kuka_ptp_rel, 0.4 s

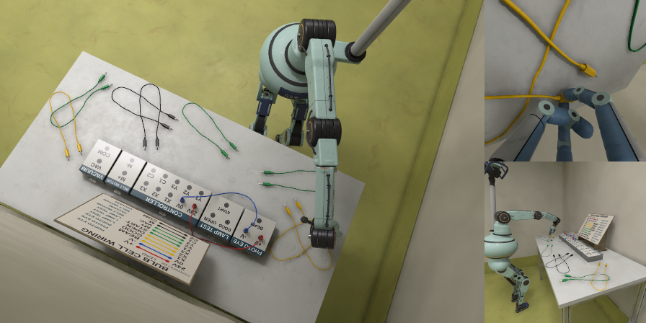R joints -6 75 26 22 88 -128, 605 163 18, -32 36 -88, -55 68 47, 18, tips 0 28 100, 8 1 142, -14 5 144. Torso joints 269. Base. Camera 881 -323 1531, -31 8 -95, -9 99 11

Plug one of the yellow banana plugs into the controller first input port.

PTP_REL {A1 -0.07, A2 -4.60, A3 2.63, A4 0.00, A5 1.81, A6 0.80}
GRIP(3.0)
